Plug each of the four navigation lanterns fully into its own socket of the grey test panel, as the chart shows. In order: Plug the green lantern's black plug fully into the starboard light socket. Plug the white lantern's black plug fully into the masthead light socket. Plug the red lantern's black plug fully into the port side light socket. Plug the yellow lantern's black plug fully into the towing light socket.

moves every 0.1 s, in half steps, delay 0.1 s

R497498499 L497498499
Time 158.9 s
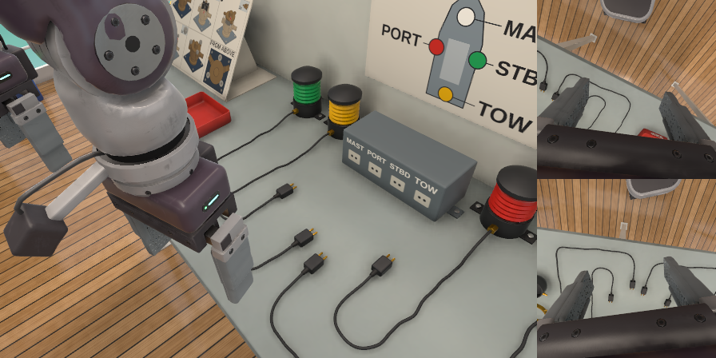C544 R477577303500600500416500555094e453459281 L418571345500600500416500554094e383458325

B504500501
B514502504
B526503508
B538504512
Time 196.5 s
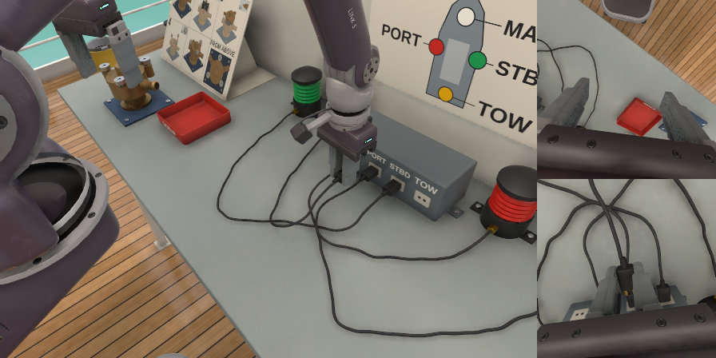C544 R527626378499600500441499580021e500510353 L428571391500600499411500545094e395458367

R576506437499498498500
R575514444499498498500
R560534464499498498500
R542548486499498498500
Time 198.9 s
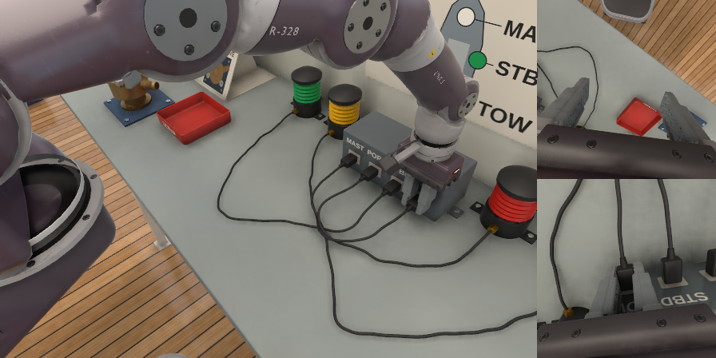C544 R557636368498600498439500579021e513534343 L428571390500600500411500545094e395458368

hold
hold
R508498506
R501498502
R497498499
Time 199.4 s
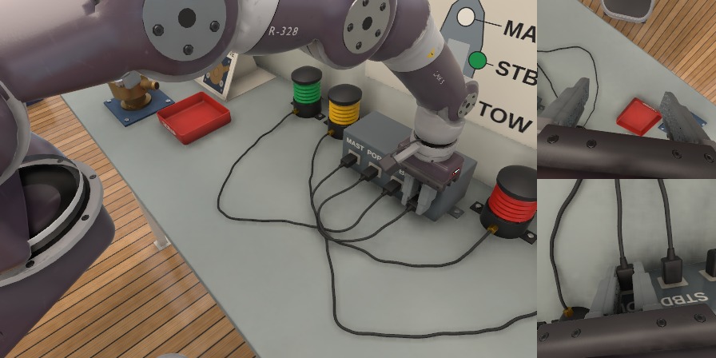C544 R557636368499600499439500579021e513533343 L428571390500600500411500545094e395458368

R495498497
hold
R495498497
hold
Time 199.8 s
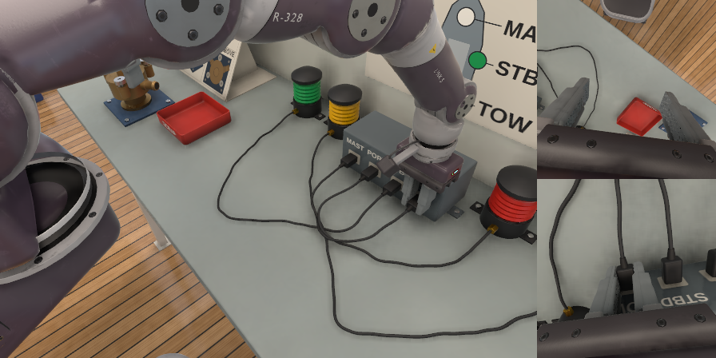C544 R557636368500600499439500579021e513531343 L429571391499600499411500545094e395458368

hold
R495498497500498500522
hold
R494498496498500501500
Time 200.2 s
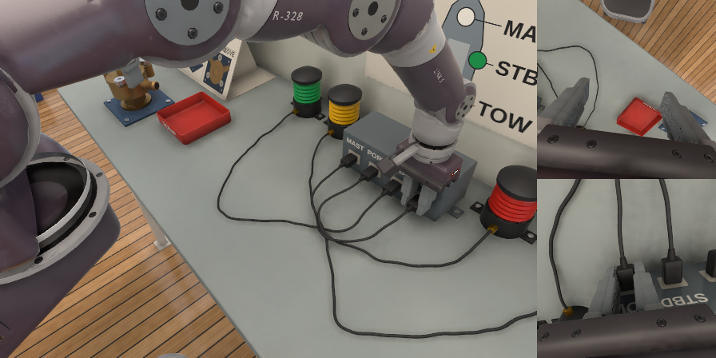C544 R557636368500600500438500579043e513531342 L429571391500600499411500545094e395458367

hold
R498494501
R496482499
R492464496
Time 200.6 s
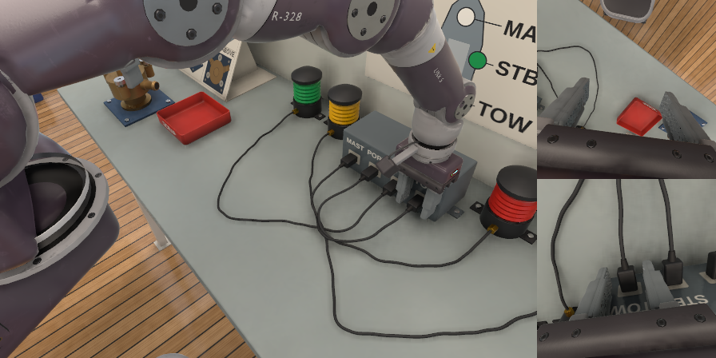C544 R557635368500600499438501579043e513529343 L429571391500600499411500545094e395458368

R484442488
R472426478
R457424465
R447430458
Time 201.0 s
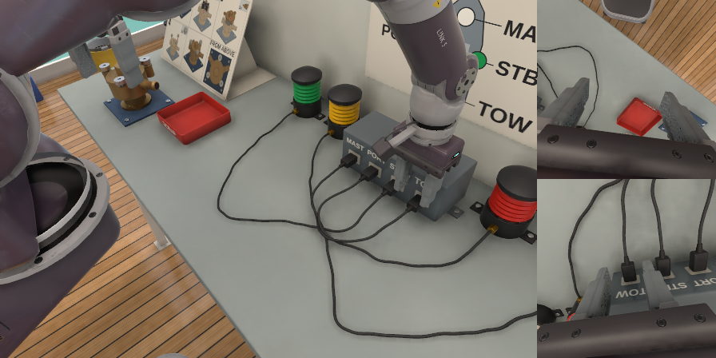C544 R553623364501600499438501579043e512517342 L428571391499600499411500545094e395458368

R442436456e482408483 Le501504502
R442440456
R449448460
R458456467
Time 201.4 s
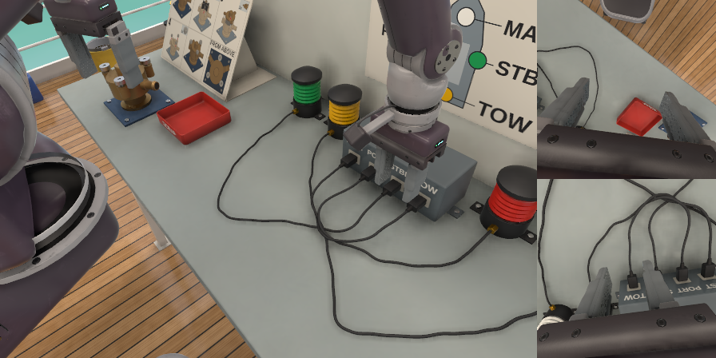C544 R541609355501600500438501579043e507496337 L428571391499600499411500545094e395458367

R469468476
R481480485
R489490491
hold
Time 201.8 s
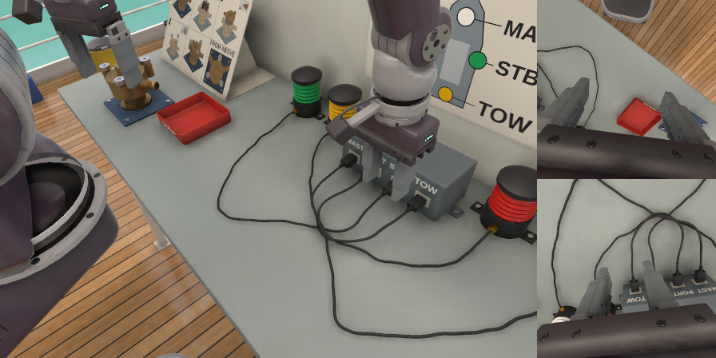C544 R535604351500600499438501579043e504487334 L428571391500600499411500545094e395458367

R496498499
hold
hold
hold
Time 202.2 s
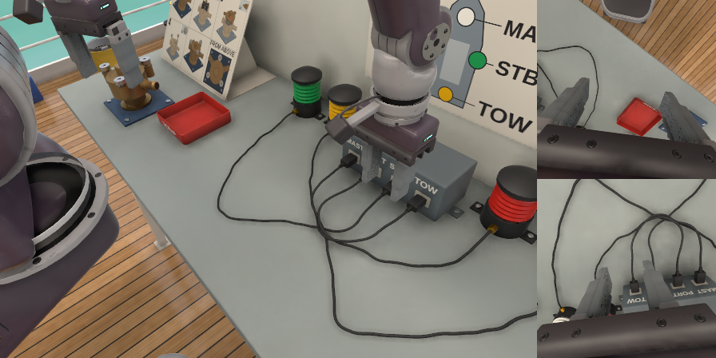C544 R535604351500600499438500579043e503487334 L429571391500600499411500545094e395458367

R497498499
hold
hold
hold
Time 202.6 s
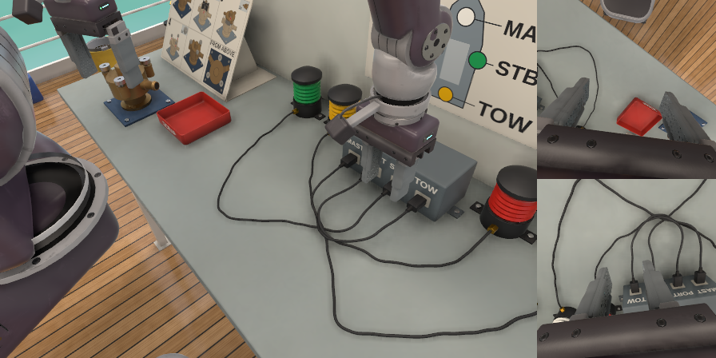C544 R535604351500600499438500579043e503487334 L428571391500600499411500545094e395458367

hold
hold
hold
hold
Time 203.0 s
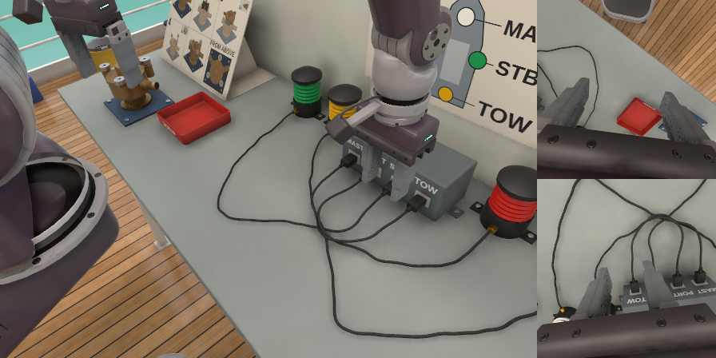C544 R535604351500600499438500579043e503487334 L428571391500600499411500545094e395458367

done
